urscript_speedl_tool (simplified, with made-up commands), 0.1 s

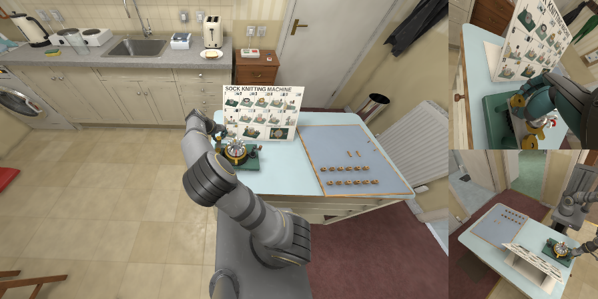R -26 573 484, -1 100 -1, 82 1 57, 21, tips 11 21 104, 20 56 105, 6 54 104. Base. Camera 698, 0 81 59, 100 0 0

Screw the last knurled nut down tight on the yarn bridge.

speedl(in_tool([-0.003, -0.002, 0.004, -0.01, -0.02, 0.75]), a=5)
rq_move(237)
set_thumb([0.000, 0.000, 0.000])
set_index([0.000, 0.000, 0.000])
set_middle([0.000, 0.000, 0.000])
set_base([0.000, 0.000, 0.00])
